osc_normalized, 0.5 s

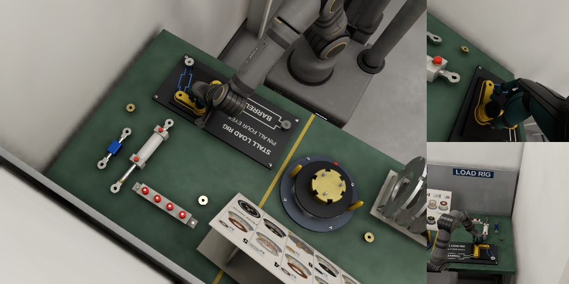R 384 -209 62, 0 0 -100, -43 -90 0, 15, tips 0 20 105, 26 58 106, 5 37 59. Base. Camera 789 38 1066, -30 -14 -94, -53 85 4

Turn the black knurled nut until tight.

[0.000, 0.000, 0.000, 0.000, 0.000, 0.000, 0.99, 0.116, 0.083, -0.006, -0.065, -0.100, -0.029, 0.000, 0.000, 0.000, 0.000, 0.000, 0.000]
